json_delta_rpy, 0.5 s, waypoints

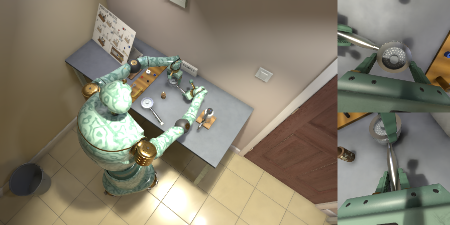R 640 1 19, 0 62 -79, 100 -1 -1, 26. L 649 136 45, 0 0 -100, -17 99 0, 90. Base. Camera -88 -553 1456, 33 32 -89, 74 -67 3

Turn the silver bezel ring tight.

{"right": {"position": {"x": -0.2, "y": 0.2, "z": 0.0}, "rotation": {"roll": 0.0, "pitch": 0.1, "yaw": 0.1}, "grip": 0.13}, "left": {"position": {"x": -0.8, "y": 0.1, "z": -1.3}, "rotation": {"roll": 0.7, "pitch": -0.2, "yaw": 8.1}, "grip": 0.91}, "base": {"forward": 0.0, "left": 0.1, "turn_left": 0.0}}
